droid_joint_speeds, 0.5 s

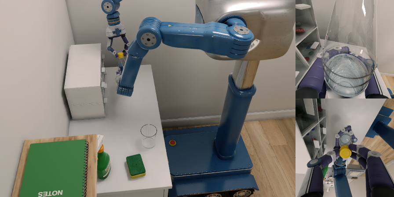R joints 137 -12 97 38 -48 144, 533 -88 236, -11 30 -95, -96 -28 2, 20, tips 0 -19 145, 12 17 146, -12 19 146. L joints 98 -15 81 98 -68 -64, 518 -100 111, -1 -94 -35, -99 -4 14, 0, tips 0 6 142, 12 2 142, -12 1 142. Torso joints 845. Camera 517 1109 1124, -7 -70 -71, -99 10 0

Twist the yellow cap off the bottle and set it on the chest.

[0.00, 0.00, 0.00, 0.00, 0.00, -0.33, 0.96, 0.000, 0.004, -0.003, 0.000, -0.003, -0.002, 0.000, -0.003, -0.002, 0.00, 0.00, 0.00, 0.00, 0.00, 0.00, 1.00, 0.000, 0.000, 0.000, 0.000, 0.000, 0.000, 0.000, 0.000, 0.000, 0.000]
